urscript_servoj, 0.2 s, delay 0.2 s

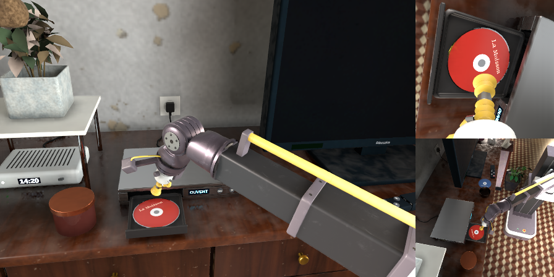R joints 41 101 125 138 0 -74 104, 663 -537 108, 33 -30 -89, 50 -75 44, 40. Torso joints 690. Camera 614 97 550, -10 -90 -43, -100 9 3
servoj([0.7185, 1.7612, 0.125, 0.138, -0.0052, -1.2981, 1.8072])
rq_move(0)
set_torso([0.690])

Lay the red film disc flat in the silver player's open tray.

servoj([0.7187, 1.7698, 0.100, 0.113, -0.0074, -1.1076, 1.8073])
